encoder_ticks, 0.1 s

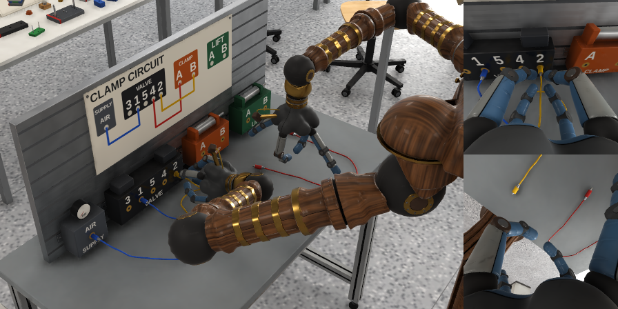R joints 39 89 -99 121 84 -83 173, 552 -86 169, 0 1 -100, 1 -100 -1, 23, tips 0 -21 163, 146 0 157, 0 22 163, -146 0 158. L joints 40 70 -120 108 -13 -70 -121, 789 95 79, 92 -5 -39, 23 -72 65, 25, tips 0 22 179, 24 0 180, 0 -23 179, -23 0 179. Torso joints 400. Base. Camera -217 1160 1286, 50 -62 -61, -78 -63 0
2488,3056,920,3426,3003,1109,4012,23,0,-21,163,146,0,157,0,22,163,-146,0,158,2500,2843,677,3279,1902,1249,673,25,0,22,179,24,0,180,0,-23,179,-23,0,179,400,0,0,2048

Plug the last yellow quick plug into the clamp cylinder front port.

2482,3045,923,3423,2996,1101,4016,23,0,-21,162,145,0,158,0,21,163,-145,0,158,2524,2857,675,3358,1908,1197,663,30,0,25,179,25,0,179,0,-25,179,-25,0,179,399,0,0,2048
